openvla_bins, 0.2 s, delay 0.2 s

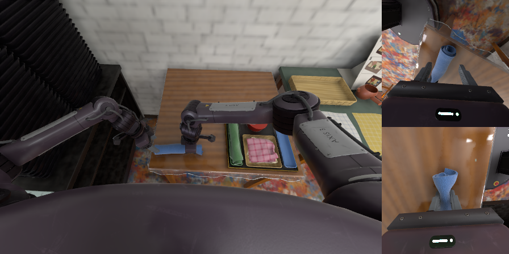R 2 107 756, 0 49 87, -5 87 -49, 22. L -167 78 705, 35 48 80, -32 -75 59, 68. Base. Head 3 60. Camera 1432, 0 -50 -87

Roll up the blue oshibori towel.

128 128 128 128 128 128 46 134 128 128 135 123 153 158 128 128 128 128 128
